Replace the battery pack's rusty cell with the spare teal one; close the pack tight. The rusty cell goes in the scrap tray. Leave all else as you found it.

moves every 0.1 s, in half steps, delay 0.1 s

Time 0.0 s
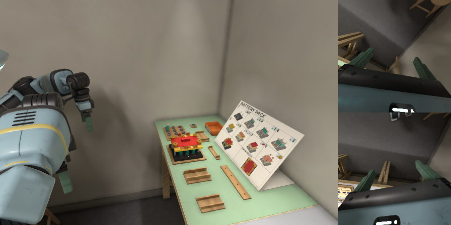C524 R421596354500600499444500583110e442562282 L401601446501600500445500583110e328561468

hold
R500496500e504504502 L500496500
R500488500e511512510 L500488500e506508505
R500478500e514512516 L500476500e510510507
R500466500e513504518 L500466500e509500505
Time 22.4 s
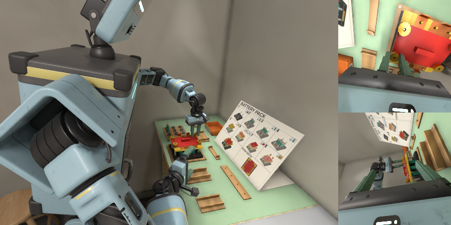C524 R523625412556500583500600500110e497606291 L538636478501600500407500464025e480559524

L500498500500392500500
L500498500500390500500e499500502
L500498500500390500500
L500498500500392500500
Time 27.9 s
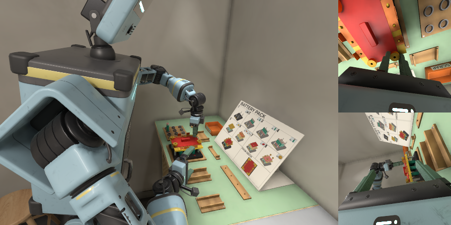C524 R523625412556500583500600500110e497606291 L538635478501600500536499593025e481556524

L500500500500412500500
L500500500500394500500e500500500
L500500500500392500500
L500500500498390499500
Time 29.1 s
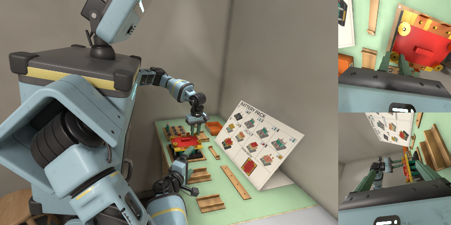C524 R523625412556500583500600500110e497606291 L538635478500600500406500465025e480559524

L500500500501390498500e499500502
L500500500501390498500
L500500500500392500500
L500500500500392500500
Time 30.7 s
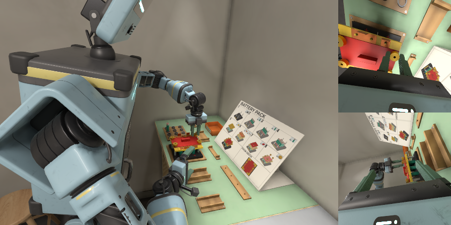C524 R523625412556500583500600500110e497606291 L538635478501600500596499527025e478563524

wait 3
L500502500
hold
hold
L500502500500544500510
L500502500500590500508
L500502500500608500500e504490502
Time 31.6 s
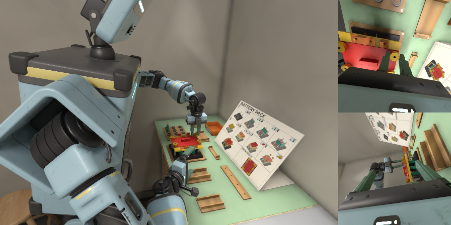C524 R523625412556500583500600500110e497606291 L538635478501600500600499505033e478563524

L500500500501610498500
L500500500501610498500
L500500500500608500500
L500500500500608500500
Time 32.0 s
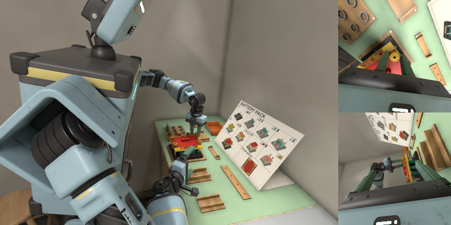C524 R523625412556500583500600500110e497606291 L538636478501600500571499430033e479562525

L500500500500608500500e503490499
L500500500500608500500
L500498500500610500500
L497502501502608501500
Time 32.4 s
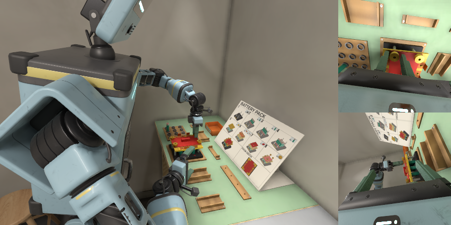C524 R523625412556500583500600500110e497606291 L538636478501600500498500400033e479561525

L500500500500608500500
L500500500500608500500e504490500
L500500500500610500500
L500498500500610500500
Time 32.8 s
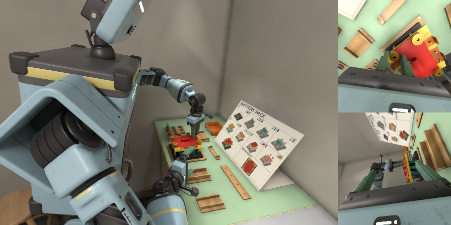C524 R523625412556500583500600500110e497606291 L538636478501600500426501433033e480560525

L502498501500608500500
L502500501500608500500
L500502500500608500500e505492498
L500500500500608500500
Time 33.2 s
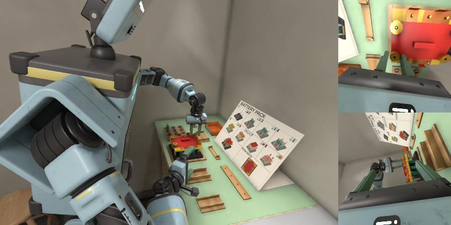C524 R523625412556500583500600500110e497606291 L538636478501600500400501509033e480559525

L500500500500610500500
L500500500502610501500
L500500500502608501500
L500500500500608500500e503492499
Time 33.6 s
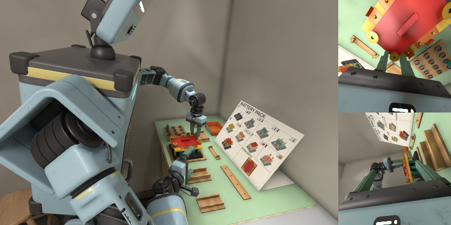C524 R523625412556500583500600500110e497606291 L538636478501600500439500579033e481558525

L500500500500608500500
L500500500500608500500
L498500499500602500500
L500500500500570500500
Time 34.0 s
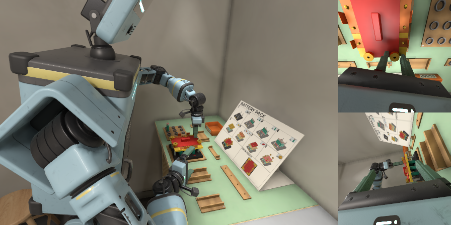C524 R523625412556500583500600500110e497606291 L538636478501600500515500599033e481557524

L500500500500532500483
hold
L500500500500488500500
L500500500500448500500e503496499
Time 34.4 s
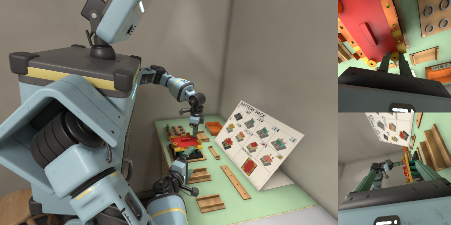C524 R523625412556500583500600500110e497606291 L538636478501600500536500593025e481557525

L500500500500410500500
L500500500500394500500
L500500500500392500500
L500500500500392500500
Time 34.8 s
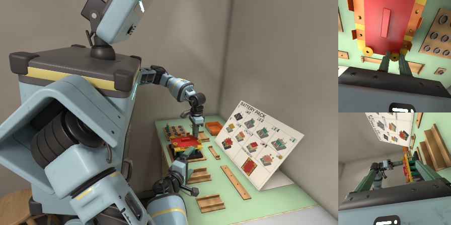C524 R523625412556500583500600500110e497606291 L538636478501600500472500596025e481557525

L500500500500392500500
L500500500500390500500e500500500
L500500500500390500500
L500500500500390500500
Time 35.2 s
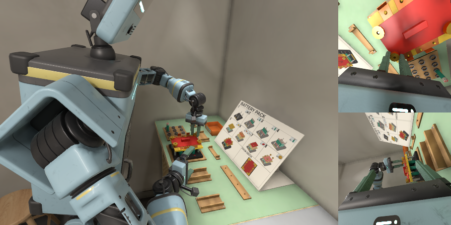C524 R523625412556500583500600500110e497606291 L538636478501600500410500545025e481558524

L500500500498392499500
L500500500498392499500
L500500500500390500500e500500500
L500500500500390500500
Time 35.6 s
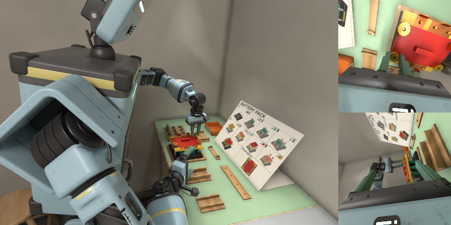C524 R523625412556500583500600500110e497606291 L538635478501600500406501465025e480559525

L500500500500392500500
L500500500500392500500
L500500500500390500500
L500500500500390500500e500500500
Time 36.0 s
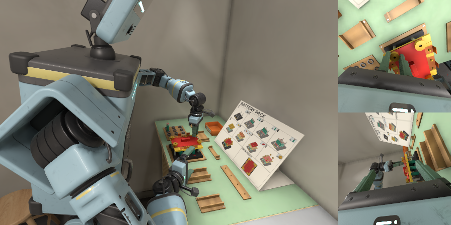C524 R523625412556500583500600500110e497606291 L538635478501600500462500408025e480560525

L500500500500390500500
L500500500500392500500
L500500500500392500500
L500500500500390500500
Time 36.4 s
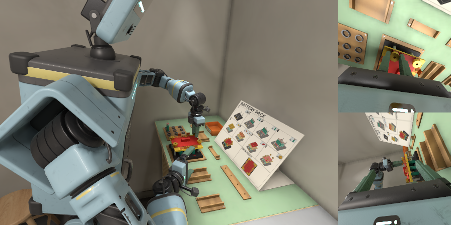C524 R523625412556500583500600500110e497606291 L538635478501600500542499409025e479561525

L500500500500390500500
L500500500500392500500e500500500
L500500500500392500500
L500500500500390500500
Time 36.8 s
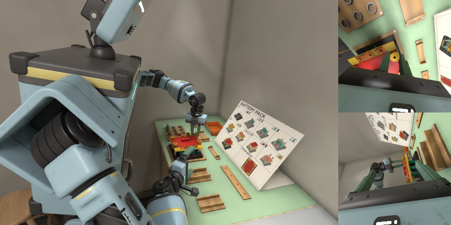C524 R523625412556500583500600500110e497606291 L538635478501600500595499469025e479562525

L500500500500398500500
L500500500500436500500
hold
hold
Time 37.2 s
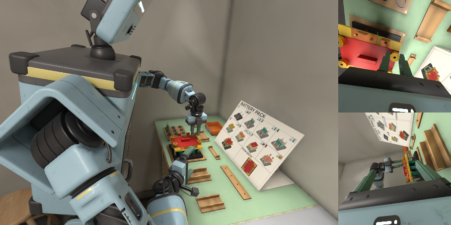C524 R523625412556500583500600500110e497606291 L538635478501600500596499527025e478564524

hold
L500500500500546500510
L500500500500590500508e502490501
L500500500500606500500
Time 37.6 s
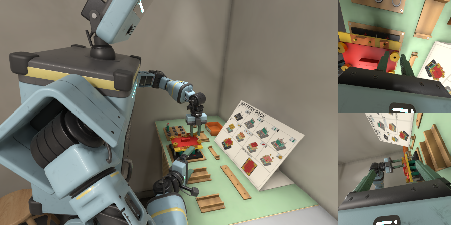C524 R523625412556500583500600500110e497606291 L538635478501600500600499504034e478564524

L500500500501608498500
L498502499500610500500
L500500500500610500500
L502498501500608500500e504490500
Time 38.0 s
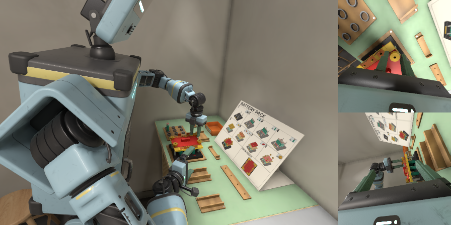C524 R523625412556500583500600500110e497606291 L538636478501600500571499430033e479562525

L500500500500608500500
L500500500500608500500
L500500500500610500500
L500498500500608500500
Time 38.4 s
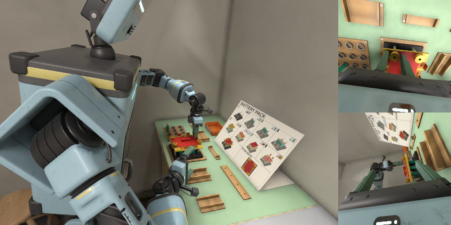C524 R523625412556500583500600500110e497606291 L538635478501600500498500400033e479561525

L500500500500608500500e504490500
L500500500500608500500
L500500500500610500500
L500500500500610500500
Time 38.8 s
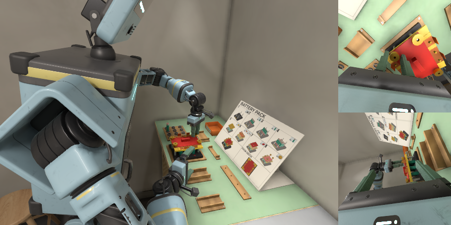C524 R523625412556500583500600500110e497606291 L538635478501600500426500433033e480559525

L500500500500608500500
L500500500500608500500e503490499
L500500500500608500500
L500500500500608500500
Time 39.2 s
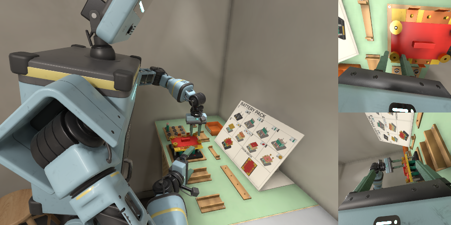C524 R523625412556500583500600500110e497606291 L538635478501600500400501509033e480559525

L500502500502608501500
L500500500500608500500
L500498500500608500500e503490499
L500500500500610500500
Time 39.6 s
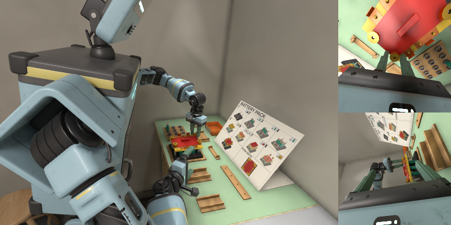C524 R523625412556500583500600500110e497606291 L538636478501600500438501579033e480558524

L500500500500610500500
L500502500502608501500
L500498500500602500500
L500498500500570500500
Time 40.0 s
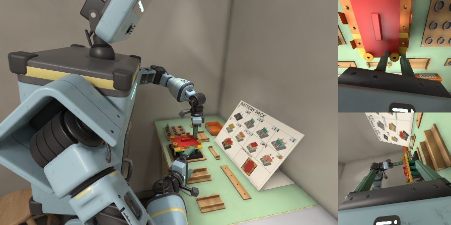C524 R523625412556500583500600500110e497606291 L538635478501600500515499599033e481557524

L500500500500532500483
L500500500500506500500
L500500500500488500500
L500500500500450500500e503496499
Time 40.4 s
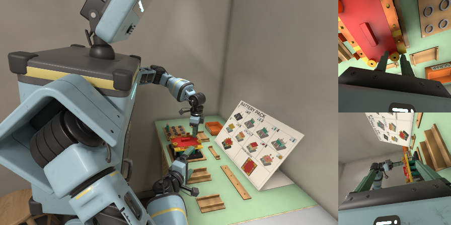C524 R523625412556500583500600500110e497606291 L538635478501600500536500593033e481556524

L500500500500412500500
L500500500500394500500
L500500500500390500500
L500500500500390500500
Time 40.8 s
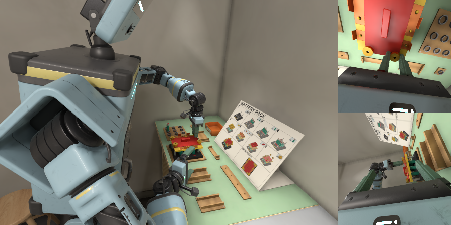C524 R523625412556500583500600500110e497606291 L538635478501600500472500596025e481557524

L500500500500392500500e500500500
L500500500500392500500
L500500500500390500500
L500500500500390500500
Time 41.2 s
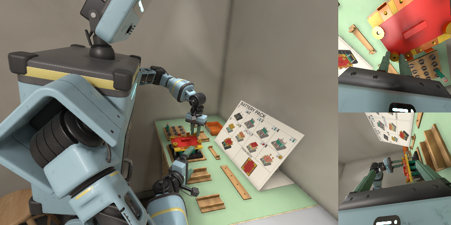C524 R523625412556500583500600500110e497606291 L538635478500600500411500545025e481558524

L499500502500392500500
L499500502500392500500e499500502
L499500502500390500500
L499500502501390498500
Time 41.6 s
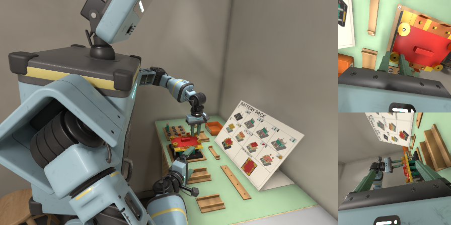C524 R523625412556500583500600500110e497606291 L538635478500600500406500465025e480559524

L499500502501390498500
L499500502500392500500
L499500502500392500500
L500500500500390500500e500500500
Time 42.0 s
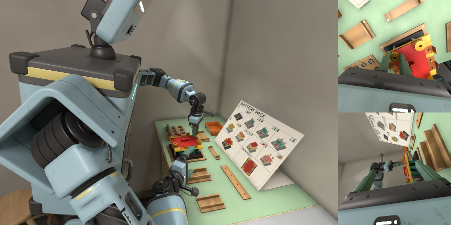C524 R523625412556500583500600500110e497606291 L538635478501600500462500408025e480560525

L498500499500390500500
L498500499500392500500
L498500499500392500500
L498500499500390500500
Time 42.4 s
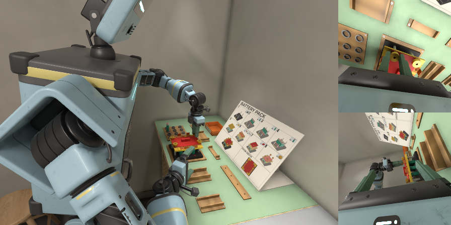C524 R523625412556500583500600500110e497606291 L538635478501600500542499409025e479561525

L498500499500390500500e500500500
L498498499500392500500
L500496500500392500500
L500496500500390500500
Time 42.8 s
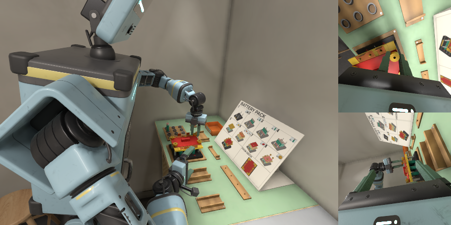C524 R523625412556500583500600500110e497606291 L538635478501600500595499469025e479562525

L500496500500398500500
L500498500500438500500
L501498498500478500500
hold
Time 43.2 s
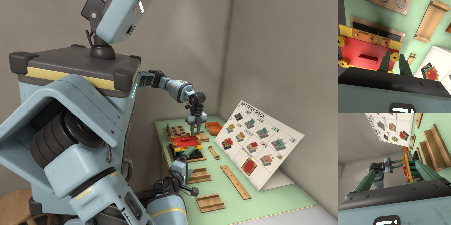C524 R523625412556500583500600500110e497606291 L538634478501600500596499527025e478563525

L500500500
L500500500500508500500
L500500500500544500500
L500498500500582500500e502488501
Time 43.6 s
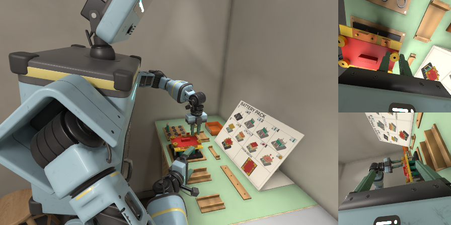C524 R523625412556500583500600500110e497606291 L538634478501600500598499521025e478563525

L502496501500600500500
L503496499498604499500
L501498498500604500500
L500496500500604500500
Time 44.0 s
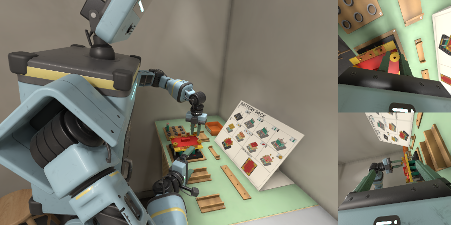C524 R523625412556500583500600500110e497606291 L538634478501600500586499449025e479562525

L500496500500604500500
L500496500500602500500e504488502
L501496498500604500500
L501496498500604500500
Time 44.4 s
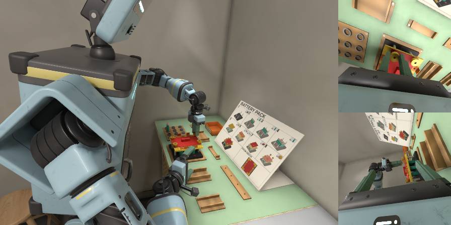C524 R523625412556500583500600500110e497606291 L538633478501600500525499403025e479560525

L500496500500604500500
L500496500500604500500
L500496500500604500500
L498496499500604500500e503490499
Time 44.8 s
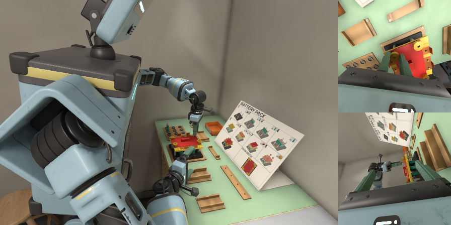C524 R523625412556500583500600500110e497606291 L538632477501600500449500414025e479560525

L498496499500604500500
L501494498500598500500
L503486490500570500500
L509474478500542500500
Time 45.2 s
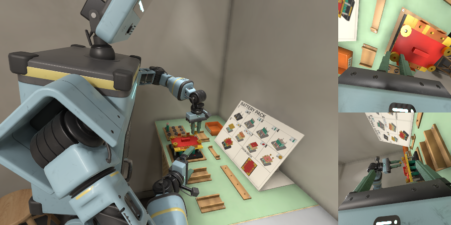C524 R523625412556500583500600500110e497606291 L538631477501600500405501470025e480558525

L523478451500532500500
L535490426500534500500e563502461
L538498414500538500500e573504450
L539500412500538500500e572506445
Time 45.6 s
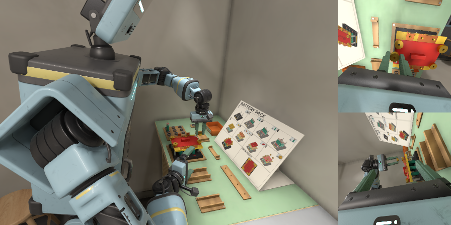C524 R523625412556500583500600500110e497606291 L544628465501600500400501496025e488558520

L539502412500538500500e568508439
L539504412500538500500
L539508412498538499500
L538514414498538499500
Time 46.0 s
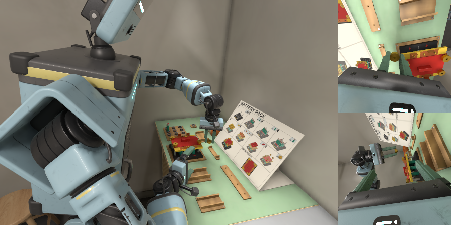C524 R523625412556500583500600500110e497606291 L552628445500600500403500526025e503559507

L538516414501538498500
L538516414501538498500
L538516414498538499500
L537518416498538499500
